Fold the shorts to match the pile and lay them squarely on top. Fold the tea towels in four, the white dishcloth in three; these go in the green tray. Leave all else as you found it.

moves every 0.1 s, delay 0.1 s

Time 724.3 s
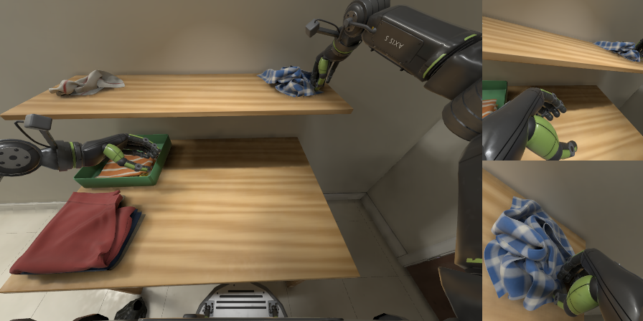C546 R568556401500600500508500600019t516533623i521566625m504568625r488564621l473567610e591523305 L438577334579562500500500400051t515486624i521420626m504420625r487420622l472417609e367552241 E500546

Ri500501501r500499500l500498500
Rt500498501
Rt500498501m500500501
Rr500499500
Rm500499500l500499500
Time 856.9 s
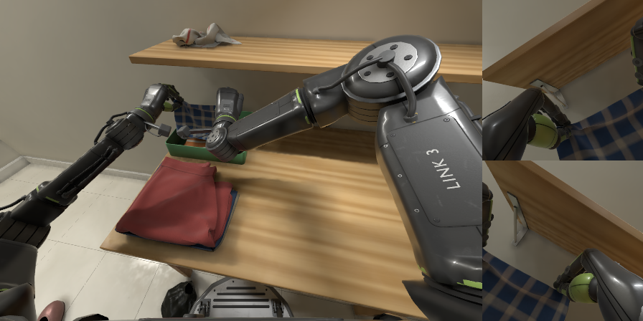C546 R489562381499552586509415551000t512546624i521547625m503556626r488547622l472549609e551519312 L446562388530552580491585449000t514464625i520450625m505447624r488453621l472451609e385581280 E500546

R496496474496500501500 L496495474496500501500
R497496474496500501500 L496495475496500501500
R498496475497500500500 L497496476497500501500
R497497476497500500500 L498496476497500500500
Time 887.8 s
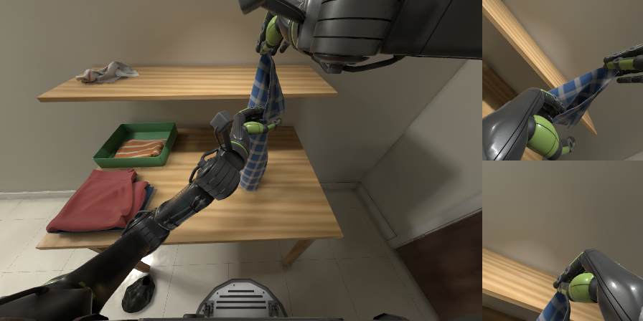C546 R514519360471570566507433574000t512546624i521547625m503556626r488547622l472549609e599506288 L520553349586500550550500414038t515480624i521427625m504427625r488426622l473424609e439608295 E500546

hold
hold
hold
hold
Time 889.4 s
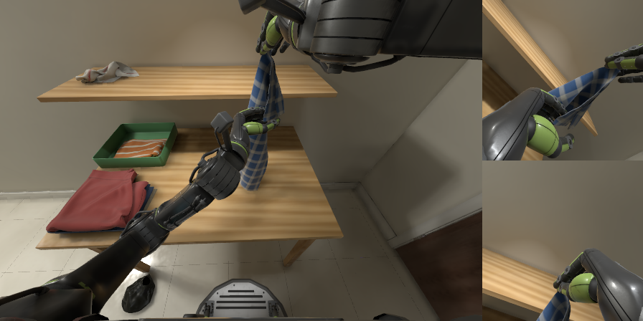C546 R514519360471570566507433574000t512546624i521547625m503556626r488547622l472549609e599506288 L520554349586500550550500414027t515475624i521433625m504433625r488433622l472429609e438608294 E500546

L499501501t500497500i500505500m500505500r500506500l500505500
L499500501t500496500i500505500m500505500r500506499l500505500
L498499501t500496500i500505500m500505500r500506499l500506500
Lt500496500i500505500m500505500r500506500l500506500
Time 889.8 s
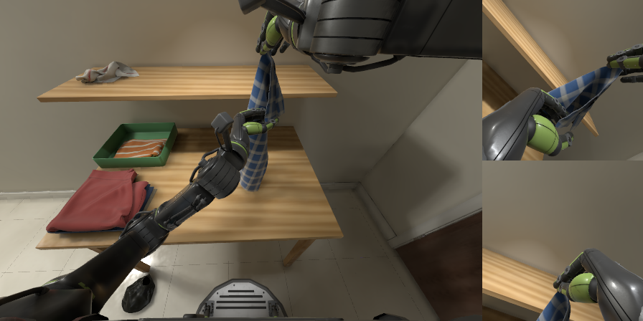C546 R514519360471570566507433574000t512546624i521547625m503556626r488547622l472549609e599506288 L519554350586500550550500414016t515470624i521439625m504440626r487441621l472436609e438608294 E500546

L498499500t500496500i500505500m500505500r500505500l500506500
Lt500496500i500505500m500506500r500505500l500506500
L499499500t500496500i500506500m500506500r500505500l500506500e496497503
L499499501t500496500i500506500m500506500r500505500l500506500e496497503
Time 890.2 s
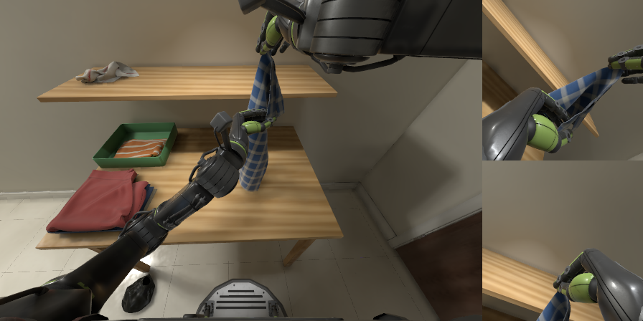C546 R514519360471570566507433574000t512546624i521547625m503556626r488547622l472549609e599506288 L519554351586500550550500414005t515466624i521445626m504446626r487447622l472444610e437608295 E500546

L498499501t500495500i500506499m500506499r500505500l501506500e498499501
Lt500495500i500506498m500505499r500504500l501505500
Lt500495500
Lt500493500m500502500
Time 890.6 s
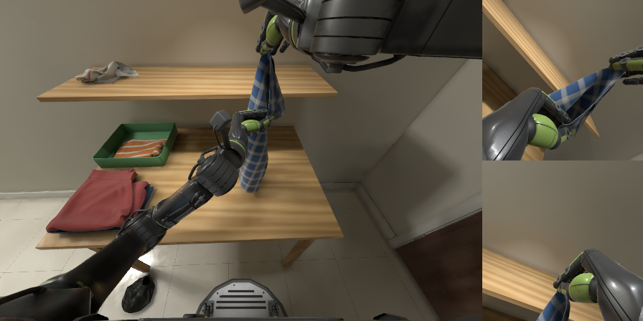C546 R514519360471570566507433574000t512546624i521547625m503556626r488547622l472549609e599506288 L519554351586500550550500414000t515463625i521450625m504452625r487453622l473450610e436607295 E500546

Lt500494500m500501500
Lt501488496i499505498m501504498
Lt502479492i498510497m501507497
Lt503473488i498514495m501509496
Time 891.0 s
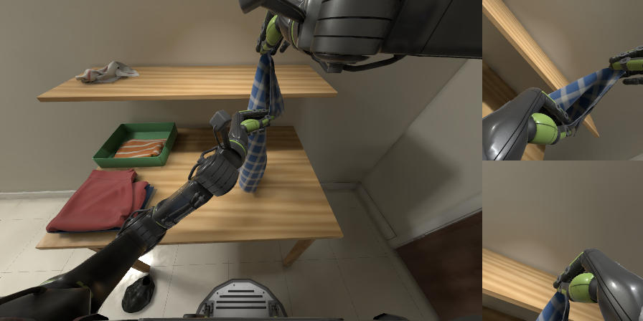C546 R514519360471570566507433574000t512546624i521547625m503556626r488547622l472549609e599506288 L519554351586500550550500414000t515461625i521449625m504452626r487453622l473451610e436607295 E500546

hold
hold
Li499514494m501507496
hold
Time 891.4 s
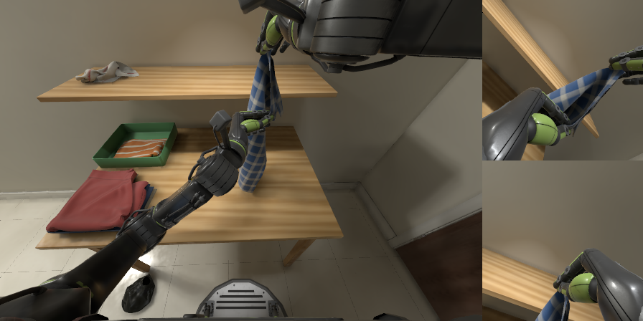C546 R514519360471570566507433574000t512546624i521547625m503556626r488547622l472549609e599506288 L519554351586500550550500414000t514460625i519450626m504453626r487453622l473451610e436607295 E500546

hold
hold
hold
hold
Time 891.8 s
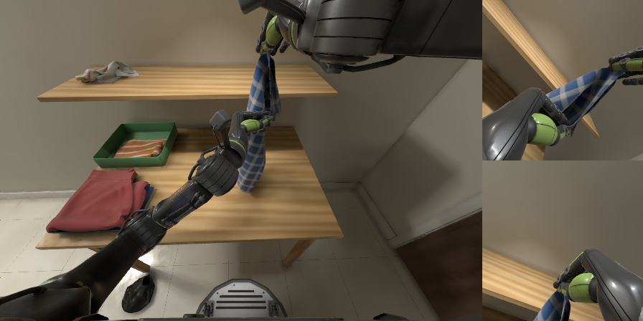C546 R514519360471570566507433574000t512546624i521547625m503556626r488547622l472549609e599506288 L519554351586500550550500414000t513460625i517449626m504453625r487453622l473451610e436607295 E500546

hold
hold
hold
hold
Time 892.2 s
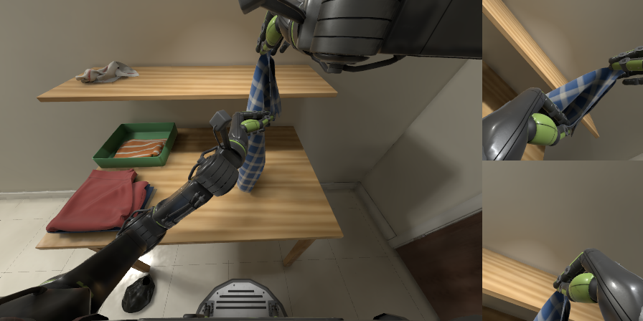C546 R514519360471570566507433574000t512546624i521547625m503556626r488547622l472549609e599506288 L519554351586500550550500414000t513460625i517449626m504453625r487453622l473451610e436607295 E500546

hold
hold
hold
hold
hold
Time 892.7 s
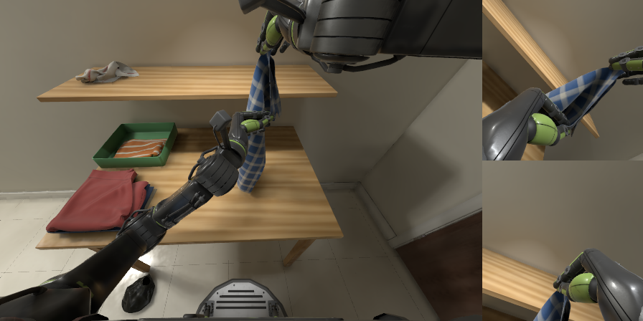C546 R514519360471570566507433574000t512546624i521547625m503556626r488547622l472549609e599506288 L519554351586500550550500414000t513460625i517449626m504453625r487453622l473451610e436607295 E500546

R499499498499500500500 L491494498500502504500
L483490498499503508500
R499498498499501500500 L479488498499503509500
R499499498499502501500 L480488498499504509500
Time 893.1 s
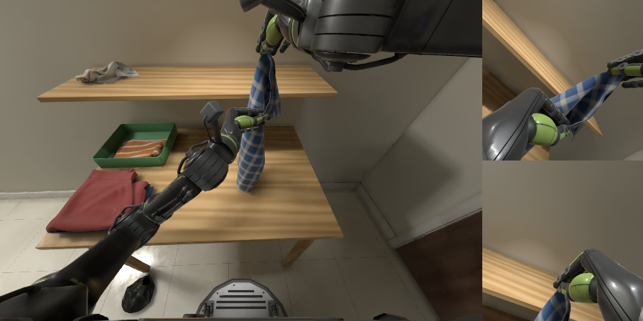C546 R514519360472570565507434575000t512546624i521547625m503556626r488547622l472549609e599506288 L513552351588508547547503412000t513460625i517449626m504453625r487453622l473451610e430603298 E500546

R500499498499502501500 L481488498498504509500
R500499498498501500500 L483488498498504509500
R501498498498501501500 L483488499498504509500e477476508
R501499499499501501500 L483488499499504510500
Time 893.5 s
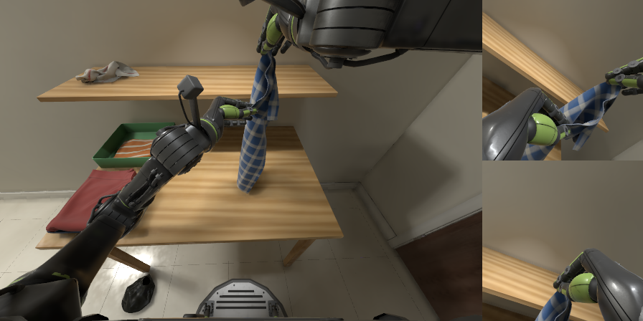C546 R514519359472572564510436576000t512546624i521547625m503556626r488547622l472549609e599505288 L505547351588522541541506409000t513460625i517449626m504453625r487453622l473451610e420593302 E500546

R501499499499502501500 L485487499499504510500
R502499499 L486487499498504510500
R502498498499501501500 L487487499498504511500
R502498498498502501500 L489486499498504511500
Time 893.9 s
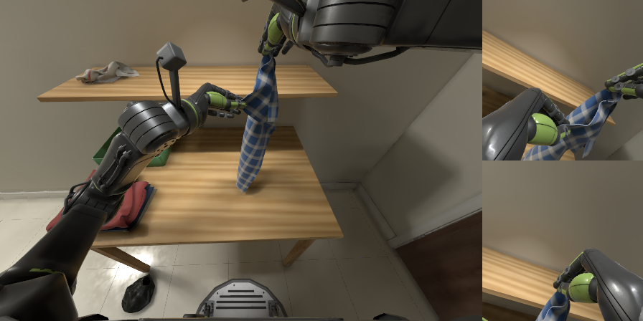C546 R515519359472572563513438577000t512546624i521547625m503556626r488547622l472549609e599505288 L499543350586537535534510406000t513460625i517449626m504454625r487453622l473451610e413583304 E500546

R504499499497503501500 L491485500500504512500
R505500500497503502500 L492484501501504512500
R507501500497502503500 L493484502501504512500
R509502500496502503500 L493483503502504513500
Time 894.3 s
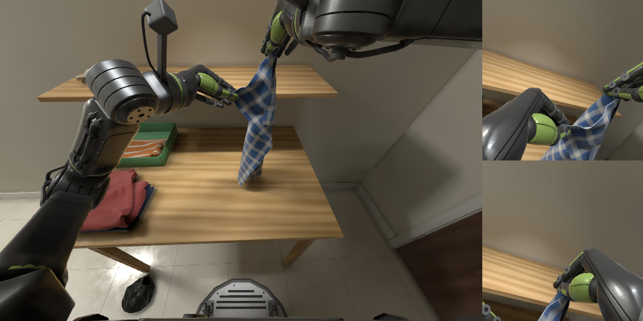C546 R517519359473574561517441579000t512546624i521547625m503556626r488547622l472549609e599505288 L495538351581550530527514405000t514460625i517449626m504454625r487453622l473451610e411574307 E500546

R511503500496503502500 L494482503502505513500
R513504501496504502500 L495483503502505513500
R514505501496503503500 L496487504502504513500
R514506500496503503500e509504495 L498490503502504513500
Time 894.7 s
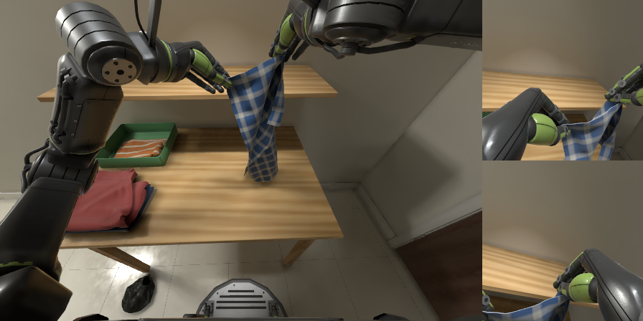C546 R523522360472577557524448582000t512547624i521547625m503556626r488547622l472549609e602507287 L492531353570566526515522404000t514460625i517449626m504454625r487453622l473451610e410560310 E500546

R515508500497502505500e512507494 L502495502502503510500
R516511499497500507500 L505500502501503507500
R518516499497498507500 L510505502501502505500
R520519500497498508500 L515508501501502504500
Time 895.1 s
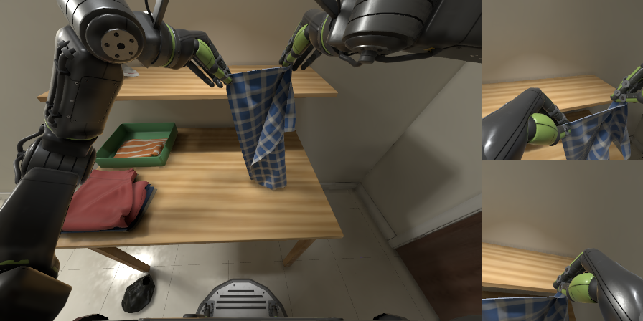C546 R529527360465577554529454584000t512547624i521547625m503556626r488547622l472549609e609512284 L494531354562574524508525404000t514459625i517449626m504454625r487453622l473451610e412556311 E500546

R521521500497498508500 L519511501501502504500
R521523500497498508500 L522512501501502504500
R520524500497498508500 L522511500501502504500
R520524499498497508500 L522511500501502504500e512499505
